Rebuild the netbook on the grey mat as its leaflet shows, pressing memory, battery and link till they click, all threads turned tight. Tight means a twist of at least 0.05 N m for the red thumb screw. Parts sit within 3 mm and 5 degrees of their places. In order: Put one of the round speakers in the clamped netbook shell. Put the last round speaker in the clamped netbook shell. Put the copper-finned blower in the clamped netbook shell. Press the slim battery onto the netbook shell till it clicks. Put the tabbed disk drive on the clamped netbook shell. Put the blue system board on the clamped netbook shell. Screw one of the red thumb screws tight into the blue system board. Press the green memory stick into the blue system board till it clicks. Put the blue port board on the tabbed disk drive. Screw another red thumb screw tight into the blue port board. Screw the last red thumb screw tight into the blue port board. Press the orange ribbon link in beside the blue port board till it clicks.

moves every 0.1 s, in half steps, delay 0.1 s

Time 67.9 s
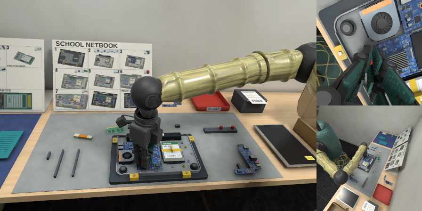C531 R500619370500600500551500586009e615542397

R500498498500422500500e500506500
R504500497500438500500
R513502494500474500500
R523500493e520504498
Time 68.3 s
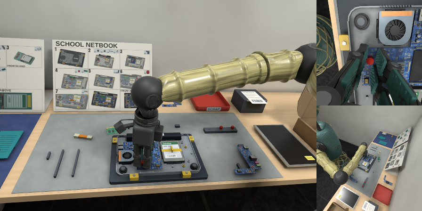C531 R500619370500600500514500599016e615542397

R531500494e529506497
R524500499
R509500507
R489500511
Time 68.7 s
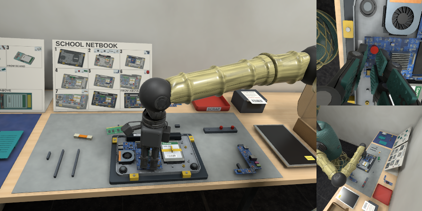C531 R505619369500600500511500599016e620543397

R473500509
R465500506
R465500506e467506504
R465498506
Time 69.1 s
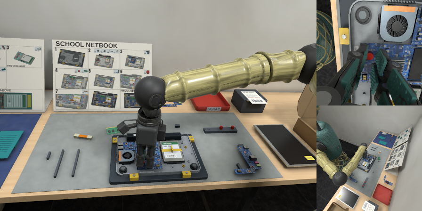C531 R501619370500600500511500599017e616542397

R463500504
R472500499
R487500488
R510498487
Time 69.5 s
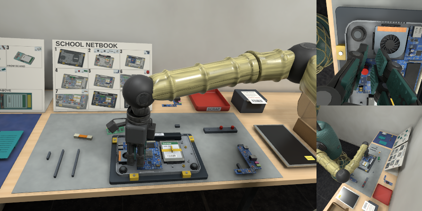C531 R494619371501600500512500599016e610543398

R527498491e526506499
R535498492
R537500492
R537500492
